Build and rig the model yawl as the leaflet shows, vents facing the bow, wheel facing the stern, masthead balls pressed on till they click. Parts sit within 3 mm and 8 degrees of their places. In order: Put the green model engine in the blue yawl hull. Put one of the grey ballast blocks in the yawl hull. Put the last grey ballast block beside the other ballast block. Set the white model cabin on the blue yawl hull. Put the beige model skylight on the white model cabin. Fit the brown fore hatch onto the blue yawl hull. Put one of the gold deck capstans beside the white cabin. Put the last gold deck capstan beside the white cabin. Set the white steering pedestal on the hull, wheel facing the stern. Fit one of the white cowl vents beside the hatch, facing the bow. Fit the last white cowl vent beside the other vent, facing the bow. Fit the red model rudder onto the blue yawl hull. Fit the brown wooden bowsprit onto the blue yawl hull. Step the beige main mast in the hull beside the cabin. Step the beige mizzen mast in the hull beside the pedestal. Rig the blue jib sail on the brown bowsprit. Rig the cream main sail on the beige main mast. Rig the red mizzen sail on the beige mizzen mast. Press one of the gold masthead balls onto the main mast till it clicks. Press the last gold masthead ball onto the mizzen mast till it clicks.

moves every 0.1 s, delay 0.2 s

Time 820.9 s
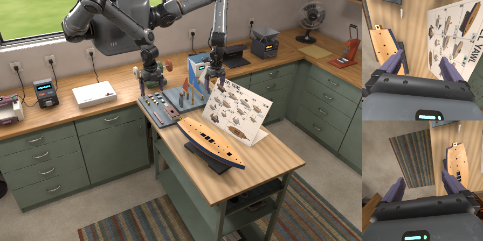C536 R457707591500600500589500546094e408584570 L545730641500600500589500546094e550608693

hold
R500497500 L500497500
R500490500e500490500 L500490500e500490500
R500482500e501482500 L500482500e500482499
R501478500e500478500 L501478500e500478500
R500480500e500480500 L500480500e500480500
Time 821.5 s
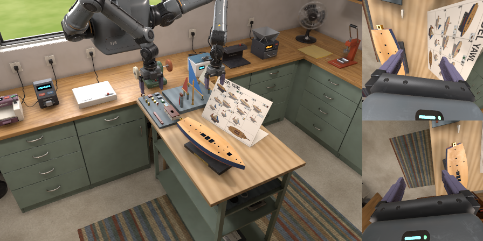C536 R457704591500600500589500546094e407582570 L544726641500600500589500546094e550606694

R500484500e501483500 L500484500e501483499
R500492500e502491500 L500492500e501491499
hold
hold
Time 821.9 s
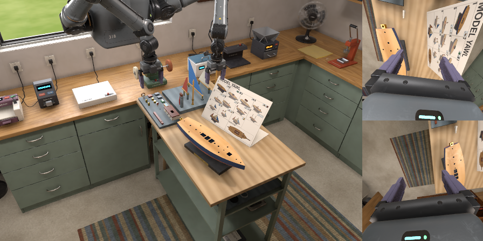C536 R458696591500600500589500546094e407573570 L545718640500600500589500546094e550597693

hold
hold
L498493502502502501500
L496486504505504503500
L492474508510506505500
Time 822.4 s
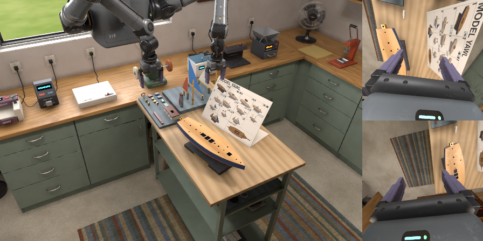C536 R457696591500600500589500546094e408573570 L545718640500600500589500546094e550596693

L489463512514509507500
L488458513515510508500
L488460513515510507500
L491470510512508506500e488475480
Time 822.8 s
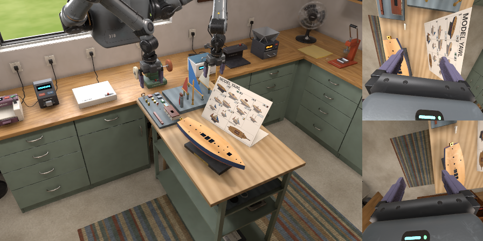C536 R457696591500600500589500546094e408573570 L541707644494599514593501537094e547588689

L494481507508505504500
L497491503504502502500
hold
L500500501
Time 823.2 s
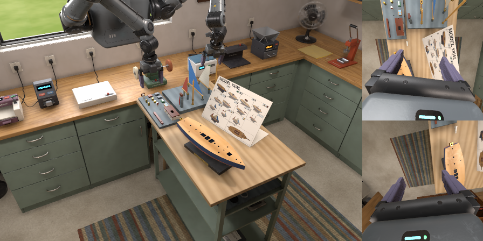C536 R457696591500600500589500546094e408573570 L538694648489594532596503527094e542577682

hold
hold
B500503498
B501509493
B502516488
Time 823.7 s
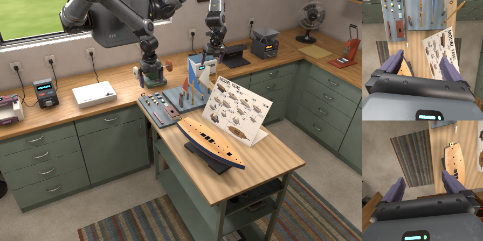C536 R457696591500600500589500546094e408573570 L537693649488594533596503526094e542577681

B503522483
B504527479
B505533474
B505539470
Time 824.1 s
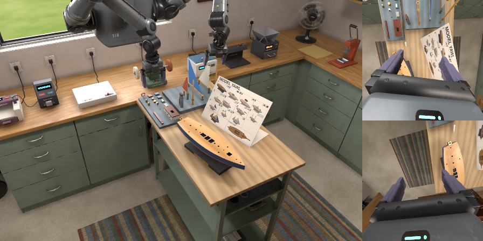C536 R461696592500600500590500543094e411573572 L543693647489594533597503523094e549577679

B506545466
B507549462
B508553458
B509557456
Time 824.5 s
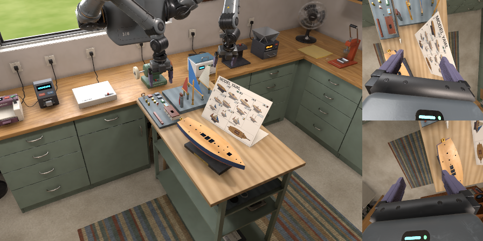C536 R471696593500600500594500535094e419573578 L557693640492594534599503514094e566577672

B510560453
B511564450
B511566449
B511568447
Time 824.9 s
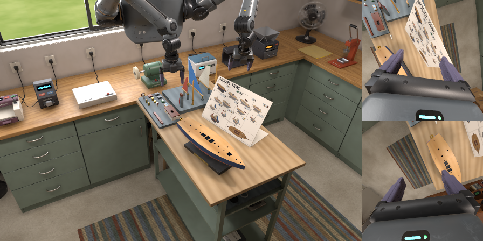C536 R484696593500600500597500523094e432573585 L575693630496594535600503502094e591577658

B511569446
B512570445
B512571445
B512570445
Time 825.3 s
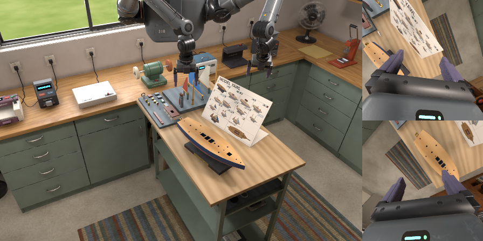C536 R504696591500600500600500505094e449573592 L600693610503594535599503484094e618577637

B511569446
B511568447
B511567448
B511564450
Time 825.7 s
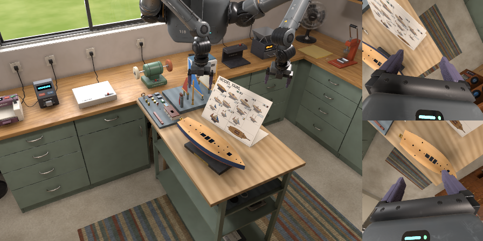C536 R519696585500600500600500490094e468573595 L618693590508594534595503470094e642577611

B510561452
B509557455
B508553459
B507549462
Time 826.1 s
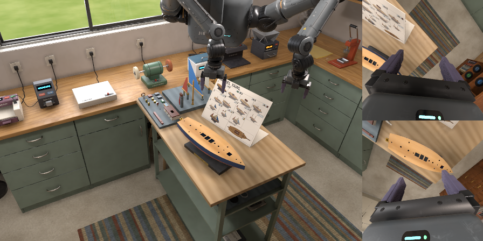C536 R537696577500600500596500473094e486573595 L634693564514594532588503453094e660577584

B506545465
B505540469
B505534474
B504528478
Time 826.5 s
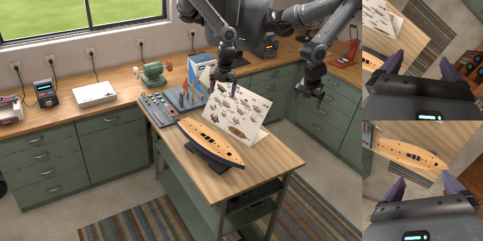C536 R548696569500600500592500462094e499573593 L643693545518594530582503443094e671577562

B503522483
B502516487
B501510492
hold
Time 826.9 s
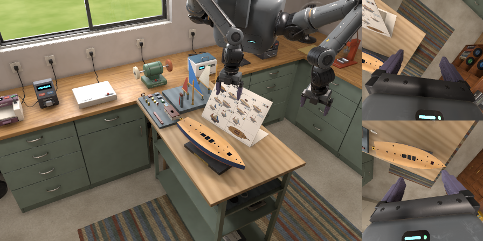C536 R553696564500600500589500455094e507573592 L647693533520594529578503438094e676577548

hold
hold
hold
hold
